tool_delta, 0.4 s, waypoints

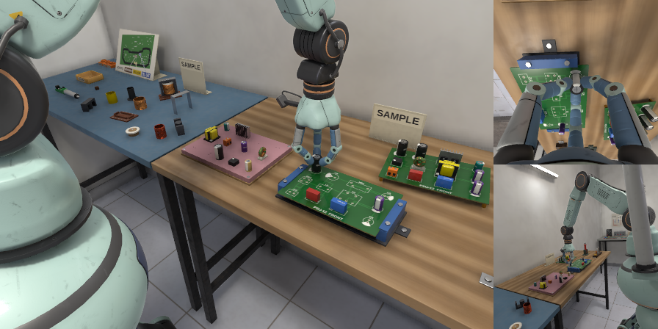R 129 401 621, 2 100 1, 95 -3 32, 15, tips 0 -14 146, 14 8 146, -14 8 146. Base. Camera 467, -4 55 83, 100 6 0

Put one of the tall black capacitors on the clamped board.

R500500516500500500508t500527482i466481471m534481471 B500500500
